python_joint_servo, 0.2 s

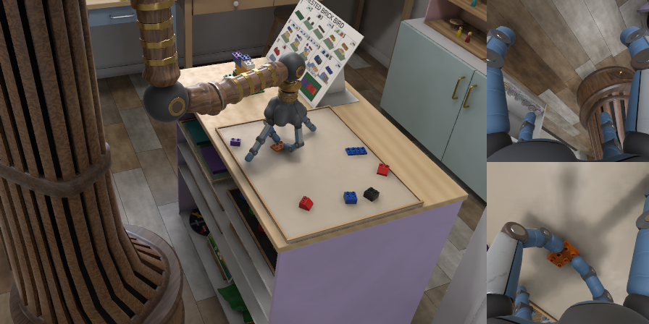R joints -26 -11 51 99 8 -92 90, 420 -470 795, 0 0 -100, -40 -92 0, 25, tips 0 -22 162, 139 0 163, 0 22 162, -138 0 165. L joints -32 24 105 68 -26 -64 85, 429 492 641, 0 0 -100, 85 -53 0, 195, tips 0 110 179, 110 0 179, 0 -110 179, -110 0 179. Torso joints 571. Base. Camera -848 -930 1787, 71 33 -62, 46 -89 5
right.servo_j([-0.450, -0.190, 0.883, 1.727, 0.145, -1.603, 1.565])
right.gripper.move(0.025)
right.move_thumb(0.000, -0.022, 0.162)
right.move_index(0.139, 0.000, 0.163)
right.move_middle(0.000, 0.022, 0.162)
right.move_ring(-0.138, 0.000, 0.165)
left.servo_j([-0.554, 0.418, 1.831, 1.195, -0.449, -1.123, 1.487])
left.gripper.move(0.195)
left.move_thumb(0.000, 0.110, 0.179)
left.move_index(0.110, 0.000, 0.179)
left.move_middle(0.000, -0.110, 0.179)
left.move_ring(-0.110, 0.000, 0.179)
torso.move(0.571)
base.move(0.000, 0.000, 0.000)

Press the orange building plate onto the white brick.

right.servo_j([-0.466, -0.188, 0.895, 1.762, 0.146, -1.641, 1.569])
right.gripper.move(0.011)
right.move_thumb(0.000, -0.020, 0.161)
right.move_index(0.141, 0.000, 0.162)
right.move_middle(0.000, 0.016, 0.159)
right.move_ring(-0.141, 0.000, 0.162)
